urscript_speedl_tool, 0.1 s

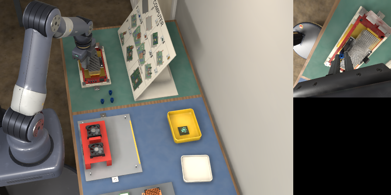R -183 1390 1204, 0 100 0, 46 0 89, 14. Base. Camera 2269, 5 80 60, 100 -6 0

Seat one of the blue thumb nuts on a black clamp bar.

speedl(in_tool([0.000, 0.000, 0.000, -0.02, 0.01, 1.82]), a=5)
rq_move(233)
set_base([0.000, 0.000, 0.00])
